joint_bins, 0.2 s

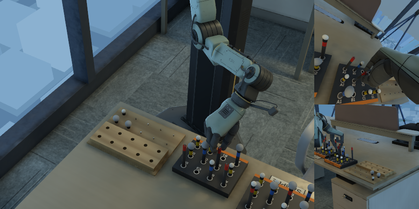R joints -72 20 86 -40 -95 72, 380 485 125, 7 -1 -100, 99 -13 7, 6, tips 20 38 149, 22 72 150, 8 54 77, -13 52 68. Torso joints 696. Camera 1146 1079 1204, -47 -56 -68, -76 64 0

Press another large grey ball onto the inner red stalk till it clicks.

129 129 136 127 120 124 44 128 123 128 127 134 128 128 126 133 128 128 131 128
